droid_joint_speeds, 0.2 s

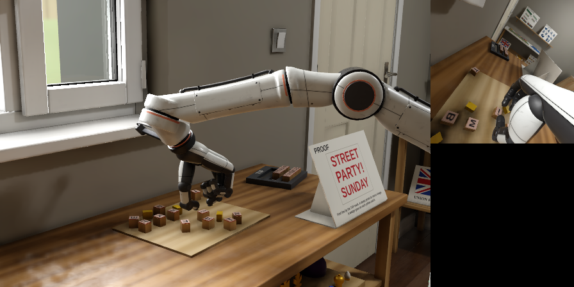R joints -17 56 47 -74 128 87, 715 84 789, 0 -1 -100, -42 -91 1, 12, tips 24 43 155, 25 91 156, 9 62 105, -14 57 94, -30 55 84. Torso joints 349. Base. Camera 179 1162 1218, 42 -88 -21, -90 -43 1

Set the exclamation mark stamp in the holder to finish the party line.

[0.03, -0.03, 0.13, 0.18, -0.24, 0.16, 0.91, 0.000, 0.000, 0.000, 0.000, 0.000, 0.000, 0.000, 0.000, 0.000, 0.000, 0.000, 0.000, 0.000, 0.000, 0.000, 0.000, 0.000, 0.000, 0.00]
